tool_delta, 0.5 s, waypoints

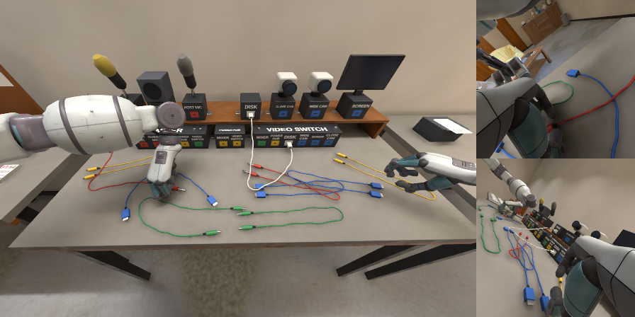R 503 416 320, -40 87 30, -69 -50 52, 9, tips 24 37 133, 26 80 136, 9 54 93. L -242 477 326, 0 100 1, 10 -1 100, 12, tips 24 -35 133, 26 -81 135, 9 -54 93. Base. Head 0 45. Camera 481, 0 71 71, 100 0 0

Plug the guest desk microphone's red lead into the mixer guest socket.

R500500500500500500501t500500500i500500500m500500500 L500500509500500500495t500496500i500504500m500500499 B500500500
